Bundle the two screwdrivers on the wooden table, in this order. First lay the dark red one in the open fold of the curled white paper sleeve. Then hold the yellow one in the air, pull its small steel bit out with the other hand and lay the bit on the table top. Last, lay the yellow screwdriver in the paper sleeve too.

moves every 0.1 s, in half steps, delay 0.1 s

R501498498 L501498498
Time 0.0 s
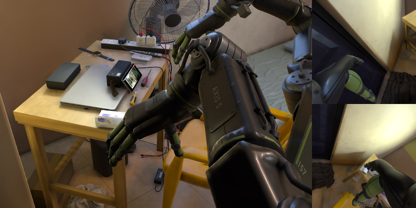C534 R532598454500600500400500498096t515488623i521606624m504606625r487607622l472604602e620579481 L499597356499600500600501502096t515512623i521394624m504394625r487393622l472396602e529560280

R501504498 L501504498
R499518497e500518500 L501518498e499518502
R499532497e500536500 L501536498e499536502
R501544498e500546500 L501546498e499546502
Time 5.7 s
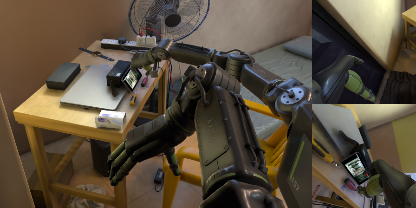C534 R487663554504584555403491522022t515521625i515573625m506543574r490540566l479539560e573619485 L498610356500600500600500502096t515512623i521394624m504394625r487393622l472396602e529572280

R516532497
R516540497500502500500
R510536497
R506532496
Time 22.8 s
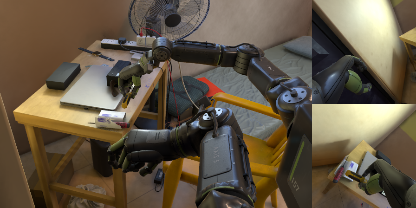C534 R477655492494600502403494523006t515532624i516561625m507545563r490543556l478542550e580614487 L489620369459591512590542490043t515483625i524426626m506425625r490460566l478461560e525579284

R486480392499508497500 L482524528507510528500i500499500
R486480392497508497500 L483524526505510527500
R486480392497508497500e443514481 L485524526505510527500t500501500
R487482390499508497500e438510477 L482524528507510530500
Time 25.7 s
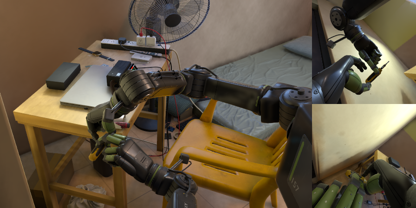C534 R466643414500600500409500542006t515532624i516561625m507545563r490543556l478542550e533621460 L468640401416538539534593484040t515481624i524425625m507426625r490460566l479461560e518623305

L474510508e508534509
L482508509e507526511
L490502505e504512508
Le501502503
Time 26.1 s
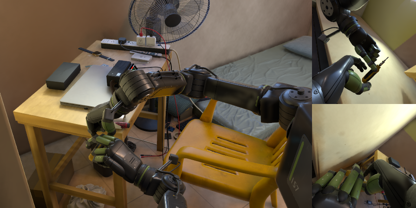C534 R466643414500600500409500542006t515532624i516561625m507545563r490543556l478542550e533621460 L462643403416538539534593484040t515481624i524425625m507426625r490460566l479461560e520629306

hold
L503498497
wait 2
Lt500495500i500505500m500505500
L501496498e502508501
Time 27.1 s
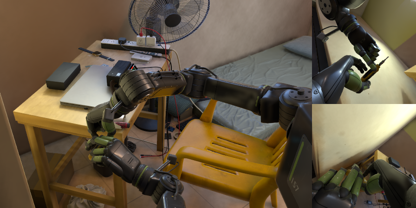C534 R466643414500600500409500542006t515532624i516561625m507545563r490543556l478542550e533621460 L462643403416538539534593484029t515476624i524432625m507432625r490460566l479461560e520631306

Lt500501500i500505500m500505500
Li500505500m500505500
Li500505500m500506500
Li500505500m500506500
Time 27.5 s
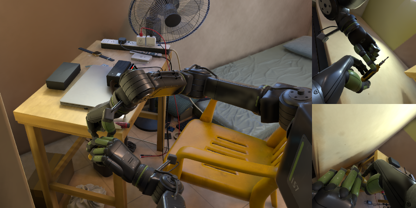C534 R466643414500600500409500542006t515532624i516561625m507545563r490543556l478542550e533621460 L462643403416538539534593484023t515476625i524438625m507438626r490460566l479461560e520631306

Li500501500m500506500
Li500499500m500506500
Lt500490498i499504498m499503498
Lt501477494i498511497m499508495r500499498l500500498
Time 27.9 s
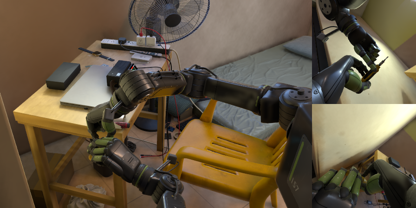C534 R466643414500600500409500542006t515532624i516561625m507545563r490543556l478542550e533621460 L462643403416537539534593484021t515478625i524440626m507444626r490460566l479461560e520631306

Lt503466488i497516494m498513491r500500497
Lt503466487i497516493m499515491r500500497l501500497
Lt504466487i497517493m499516491r500500497
Lm499515492r500500497l501499498
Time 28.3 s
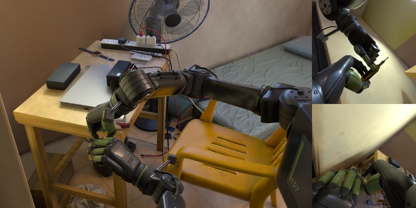C534 R466643414500600500409500542006t515532624i516561625m507545563r490543556l478542550e533621460 L462643403416537539534593484016t515474624i523442625m506444625r490460563l479461557e520631306

Lt503467488r500500497l500500498
Lr500500497l500500498
hold
Li498516494m496516492r500499497l500499498
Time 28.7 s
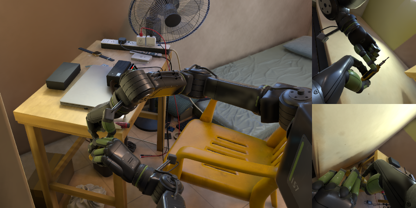C534 R466643414500600500409500542006t515532624i516561625m507545563r490543556l478542550e533621460 L462643403416537539534593484016t516474624i523442625m509444625r490460560l479460555e520631306

hold
hold
Lm495516491r500499499l500499498
hold
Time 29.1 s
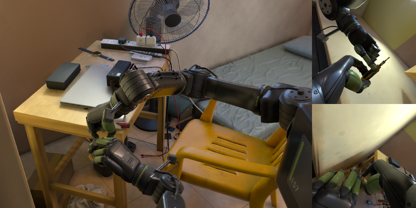C534 R466643414500600500409500542006t515532624i516561625m507545563r490543556l478542550e533621460 L461643403416537539534593484016t516474624i525442626m510444625r490459557l478459552e520631306

hold
Lr499499499
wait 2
Rt503524490i504479491
Rt502516495i502489497m500500501
Rt501493502i499515503m500500502r500499502l500499501
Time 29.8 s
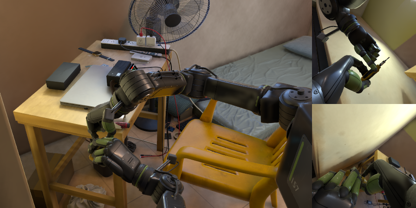C534 R466643414500600500409500542006t515532624i517562626m507545563r490543556l478542550e533621460 L461643403416537539534593484016t516474624i525442626m509444625r490458556l478459551e520631306

Rt499470502i498531501m500500506r500497506l501499503
Rt499463500i499534499m499499509r500499506l500499505
Rt501468497i500527496m499499508r500499504l500499505
Rt501481497i500516497r500500502l500499503 Lt505466487i496515494m495517491r500499500
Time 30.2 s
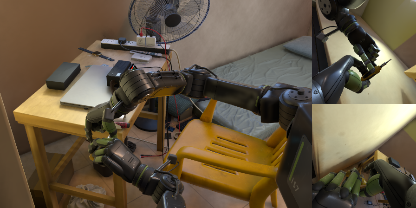C534 R466643414500600500409500542052t514502626i515594627m506544571r490541561l478541554e533621460 L462643403416538540534593484016t515474624i525443625m509444625r490458556l478459551e520631306

Rt501490498m500500502r500500502
Ri500504499r500500502l501500502
Rr500500502
Rr500500502
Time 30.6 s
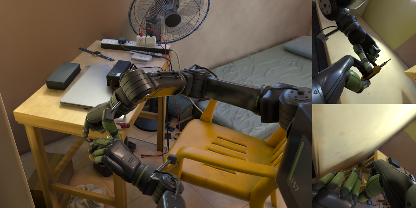C534 R466643414500600500409500542072t515488623i515606624m506544574r490541564l479540558e533621460 L462643403416538539534593484016t515474624i524443625m510444625r490457556l478459551e520631306

Rl500500501
R502498501t500515501i500488502r500499501l500499502
R503498503t500516501r500499501l500499501
R506498506503502499500t500514498i500487500
R508498509t500509492i500489491 Lt506466487m495517490
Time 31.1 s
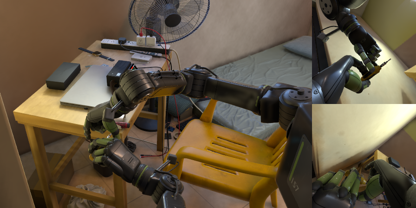C534 R466643415500600500409500542052t515502624i515594626m506544574r490540566l478539560e534621460 L462643403416538539534593484016t515474624i524443625m510444625r490457556l478459551e520631306

R508498509503500499500t500511484i500488486
R507498511503498499500t500509485i501489484
R509498511504500499500t501511490i502490490 Lm498515492
R510498514504500499500t501511496i501490496
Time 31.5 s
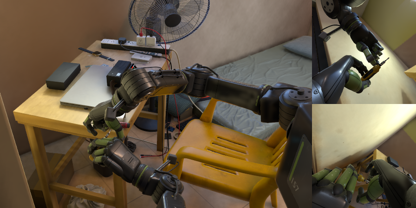C534 R467643418501600502409500542031t516515608i516578610m506544574r490540566l478539559e535620462 L462643403416538539534593484016t516474624i524442626m507445625r490457556l478459551e520631306

R510500514503500497500t501510499i501489500
R509500516503500497500t501509499i501488500 Lt504466487i497515493m495517491
R511500518t501506500i501495500
R512500519504500499500t501504500i501496500
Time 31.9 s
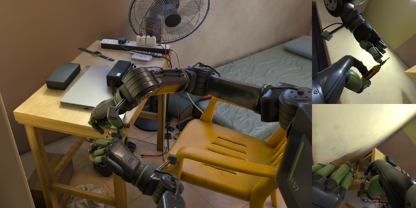C534 R469644421503600505410500543012t517527606i518564608m506544574r490540566l478539559e536620463 L462643403416538539534593484016t517475624i524443625m508445625r490457556l478459551e520631306

R511500518t500500501i500498499 Lm497515492
R511500518t499500498i501491496m500500498r500500498l501500499
R511502517t500502500i500499500m500500501r499500500l501500500
R510502514503500499500t501504498i501496499m500500499r500500499
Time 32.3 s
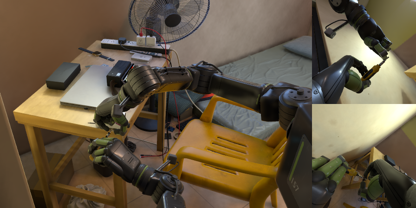C534 R471644426503600506410500543007t517530606i518559606m506544573r490540565l479539559e539620466 L462643403416538539534593484016t517475624i524442625m508445625r490457556l478459551e520631306

R509502516t501510496i501494497m500500497r500501498l500501498
R508502513t500501501i499502501m500500501r500500501l500500501
R509502511m500500502l500500501
R507500511i499506503
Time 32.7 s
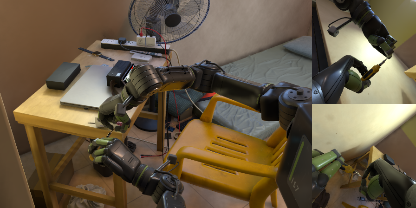C534 R473645429504600507410500543000t518535605i519558606m506543573r490540565l479539559e542621469 L462643403416538539534593484016t517475624i524443625m508445625r490457556l478459551e520631306

R507500511
R508500509t500499500
R506500506
R504498506 Lt503466487i497515494
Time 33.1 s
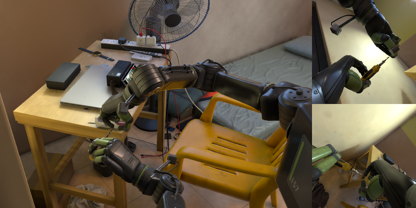C534 R474646432504600507410500543005t518533607i518562608m506544574r490540566l479539560e544621471 L462643403416538539534593484016t517475624i524442625m508445625r490457556l478459551e520631306

R505498504
R503498503
hold
R502498501
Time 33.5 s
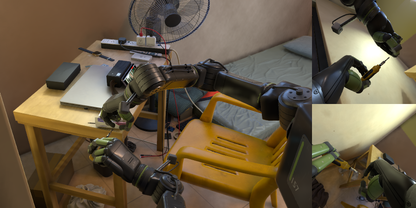C534 R475646433504600507410500543006t518532607i518562608m506544574r490540566l479539560e545621472 L462643403416538539534593484016t516475624i524442625m508445625r490457556l478459551e520631306

hold
hold
hold
R495494490503496499500
R489490482508494496500
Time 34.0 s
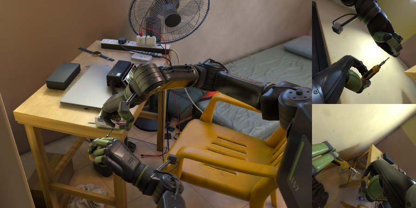C534 R475646433504600508409500542006t518532607i518562608m506544574r490540566l479539560e546621472 L462643403416538539534593484016t516475624i524442625m508445625r490457556l478459551e520631306

R489490477508494496500
R491494476
R493498478
R494500481
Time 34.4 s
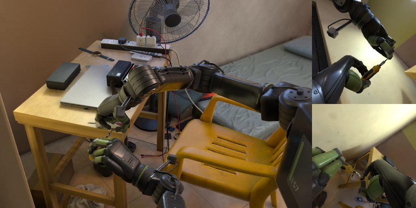C534 R472645429506599511408501539006t518532607i518562608m506544574r490540566l479539560e541620468 L462643403416538539534593484016t516475624i524442625m508445625r490457556l478459551e520631306

hold
R500498494
hold
hold
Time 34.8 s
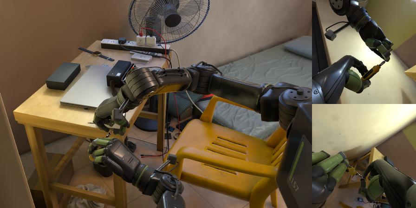C534 R471646427506599511408501539006t518532607i518562608m506544574r490540566l479539560e539621466 L462643403416538539534593484016t516475624i524442625m508445625r490457556l478459551e520631306

hold
R501496496
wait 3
Rt500505500i501495500
hold
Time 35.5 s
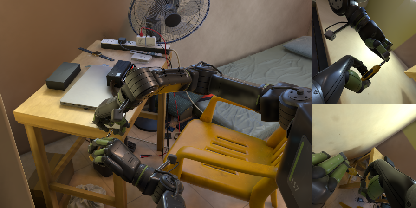C534 R471645426506599511408501539005t518532607i518562608m506544574r490540566l479539560e539621466 L462643403416538539534593484016t516475624i524442625m508445625r490457556l478459551e520631306

Ri500494500
Ri500495500
Ri500495500
Rt500496499i500499499
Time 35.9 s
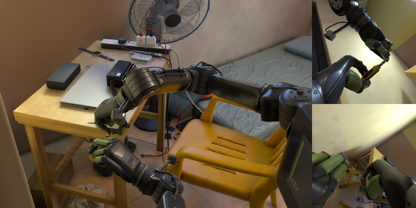C534 R471645426506599511408501539000t518537607i519555609m506543574r490540566l479539560e539621466 L462643403416538539534593484016t516475624i524442625m508445625r490457556l478459551e520631306

Rt500500499i501497498m500500499r500500498l500500499
Rt500502499i501496498m500500497r500500497l501500497
Rt500503499r500500497
Rm500500497r500500497l501500497
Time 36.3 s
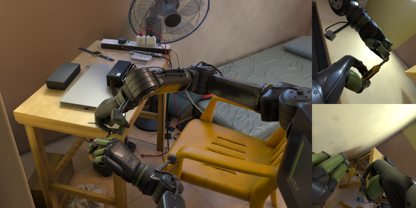C534 R471645426506599511408501539000t518537606i519552607m506543572r490540564l479539558e539621466 L462643403416538539534593484016t516474624i524443625m508445625r490457556l478459551e520631306

Rt500503499m500500497r500500497
Ri500497499m500500497l500501498
Rm500500497r500501498
R502498501l500501499
R504496508m500501498l500501499
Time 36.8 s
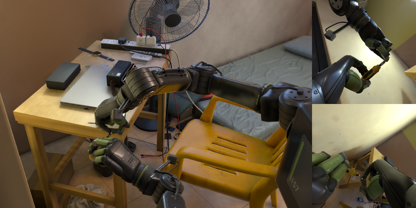C534 R471645426506599511408501539000t517537606i519552608m506544568r490540561l479540555e539621466 L462643403416538539534593484016t516474624i524443625m508445625r490457556l478459551e520631306

R508496513r500501499
R510494514
R509494516e516492516
R508496513
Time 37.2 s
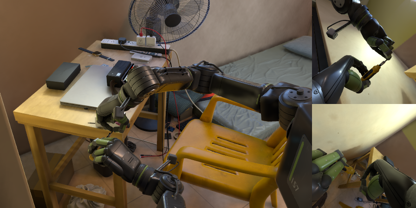C534 R472645429506599511408501539000t517537606i519551608m506545566r490541560l478541554e541621467 L462643403416538539534593484016t516474624i524442625m508445625r490457556l478459551e520631306

R508496513
R508494513
R506494508
R503496503
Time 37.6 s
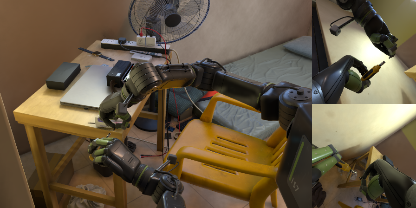C534 R473645432506599511408501539000t517537606i519551608m506545566r490541560l478541554e543619470 L462643403416538539534593484016t516474624i524442625m508445625r490457556l478459551e520631306

hold
R503498499
hold
R502500513502498501500 Lt503466487i497514494
R503502541
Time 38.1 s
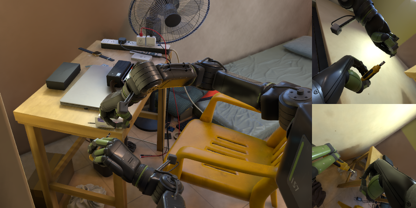C534 R474645433506599512408501539000t517537606i519551608m506545566r490541560l478541554e544619470 L462643403416538539534593484016t516474624i524442625m508445625r490457556l478459551e520631306

R501506570503496499500
R502510594504494499500
R502512606504492499500
R502512611504494499500
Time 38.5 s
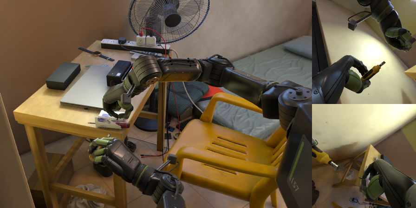C534 R474647450506599514407500536000t517537606i519551608m506545566r490541560l478541554e552619476 L462643403416538539534593484016t515474624i524443625m508445625r490457556l478459551e520631306

R501512608506494500500
R501512608506494500500
R502510611504494499500e544486519
R502510611504494499500e537486515
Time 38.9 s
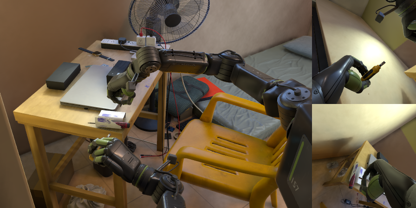C534 R474650474506598518405500531000t517537606i519551608m506545566r490541560l478541554e563618482 L462643403416538539534593484016t515474624i524443625m508445625r490457556l478459551e520631306

R501514608506494500500
R502520606506494500500
R501530596504494499500
R501546585504496501500
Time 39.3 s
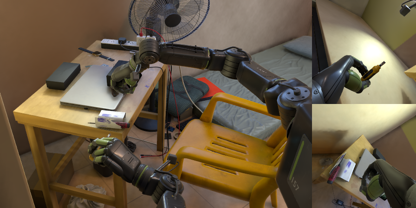C534 R474655498507597522404501527000t517537606i519551608m506545566r490541560l478541554e569616485 L462643403416538539534593484016t515474624i524443625m508445625r490457556l478459551e520631306

R501564564504496501500
R502578543
R502578526
R501566515
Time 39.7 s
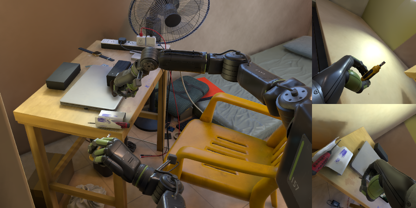C534 R474670511506597523403500524000t517537606i519551608m506545566r490541560l478541554e570619484 L462643403416538539534593484016t515474624i524443625m508445625r490457556l478459551e520631306

R502550507
R502536501
R503520499
hold
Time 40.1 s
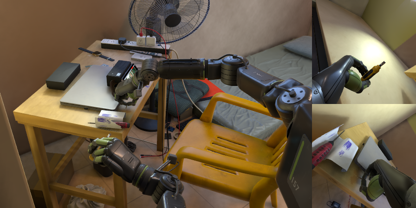C534 R474679513505597524403499524000t517537606i519550607m506544566r490541560l478541554e569622484 L462643403416537539534593484016t515474624i524443625m508445625r490457556l478459551e520631306

hold
L499500502
hold
Rt500502499
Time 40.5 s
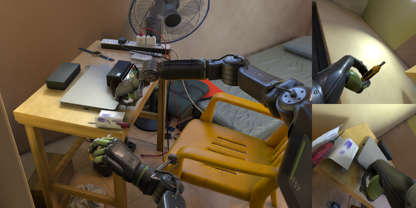C534 R474679513504597524403498524000t517537606i519550607m506544566r490541560l478541554e569622484 L462643403416537539534593484016t515474624i524443625m508445625r490457556l478459551e520631306

R501500498t500501500i500501500
Rt500498500i500503500
R499498497t500495500i499505500 L501498498
Rt500492501i498512500m500500502r500500502l500500501
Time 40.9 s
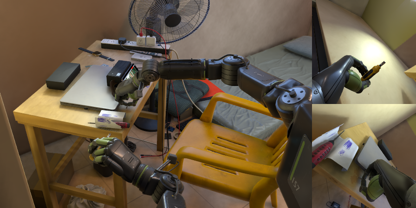C534 R474679513505597524403499524000t517535606i520550607m506544566r490541560l478541554e569622484 L462643403416537539534593484016t515474624i524443625m508445625r490457556l478459551e520631306

Rt500492501i498515501m500498504l500500502
Rt500499500i497516503m500499504
R496492499t500503499i497515504m500499504r500500502l500500502
R496476499i497514505
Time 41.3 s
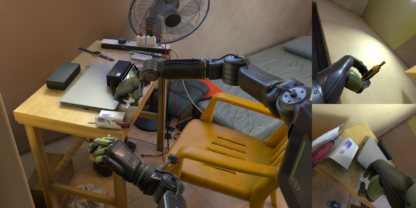C534 R475679513505597524403499524006t517529607i519557604m506543570r490541562l478541556e570622484 L462643403416537540534593484016t515474624i524443625m508445625r490457556l478459551e520631306

R494458498t500502500i497513505m500500502r500500502l500500502
R499444496i500500501m500501503r500500502
R504442495i501494499r500500502
R503454497i501493499l500499501 Lt505466487i497513495
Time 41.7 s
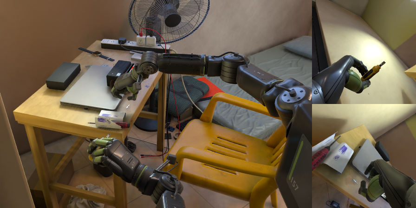C534 R474670513506597524403500524009t517532606i517568609m506543573r490541564l478541558e569620484 L461643403416538539534593484016t515474624i524443625m508445625r490457556l478459551e520631306

R503472499r500499501
Ri500498500r500499501 L501498498
Rl501499501
hold
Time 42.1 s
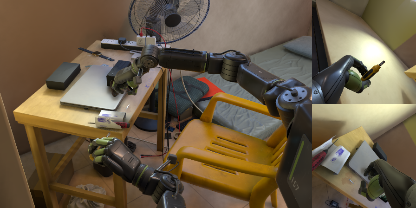C534 R474666513506597524403500524006t517532607i518563608m507544574r490540566l478540559e570619484 L462643403416538539534593484016t516474624i524442625m508445625r490457556l478459551e520631306

R503496499
Rt500499501i500501502
Rt501493508i499509511m499501510
Rt501479517i501525517m498512533
Rt501465516i504536513m497540547
Rt499467508i505531504m501560537
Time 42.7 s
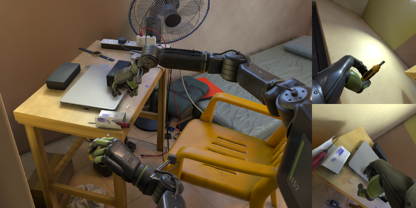C534 R474666513506597524403500524032t518518620i517582624m505549599r490540566l479539559e570619484 L462643403416538539534593484016t516474624i524442625m508445625r490457556l478459551e520631306

Rt497477500i505516499m502544516
Rt497489498i503505499m502526502
Ri502502499
hold
